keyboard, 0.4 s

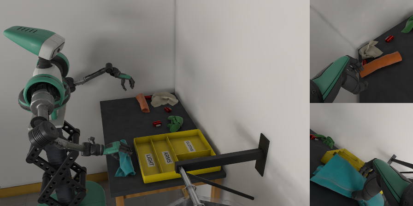R -186 1010 1311, 63 77 14, 75 -64 14, 52, tips 16 1 124, 21 69 126, 4 68 126, -13 64 122, -28 90 109. L -219 926 2004, 13 99 5, -91 14 -40, 36, tips 15 -21 124, 21 -72 125, 4 -72 125, -13 -72 122, -27 -75 109. Base. Camera 1069, -1 47 88, 100 3 0

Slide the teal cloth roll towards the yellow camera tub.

R> a12 f12 s2 k3 j12 x15 L> x1
